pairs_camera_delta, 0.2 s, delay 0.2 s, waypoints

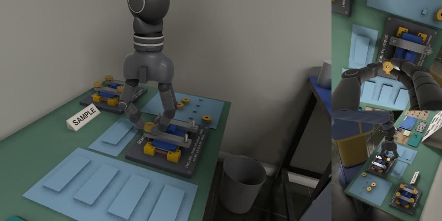R -42 30 520, -4 87 49, 99 12 -12, 17, tips 0 -21 176, 15 19 177, -15 19 178. Camera 1157, 4 -87 -50

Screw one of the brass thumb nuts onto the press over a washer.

position x=+0 y=-1 z=+1 rotation rx=-1.6 ry=+39.8 rz=+22.4 grip=-15 thumb thumb_x=+0 thumb_y=+11 thumb_z=-4 index index_x=+0 index_y=-8 index_z=-3 middle middle_x=+0 middle_y=-8 middle_z=-3
